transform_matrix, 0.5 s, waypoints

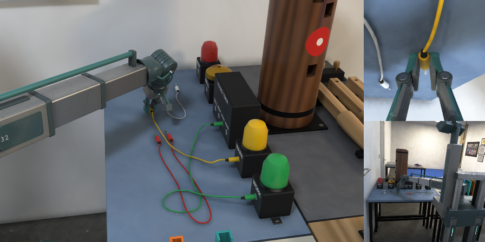R 578 586 34, -16 39 -91, -93 -37 0, 13. Base. Camera 470 -678 792, 15 83 -54, 99 -17 1
matrix: 0.338 -0.928 -0.156 0.578 -0.841 -0.372 0.393 0.586 -0.423 -0.001 -0.906 0.034; gripper: 0.013
base: 0.000 0.000 0.000

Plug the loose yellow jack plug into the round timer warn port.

matrix: 0.016 -1.000 -0.006 0.602 -0.906 -0.017 0.422 0.549 -0.422 -0.001 -0.906 0.080; gripper: 0.000
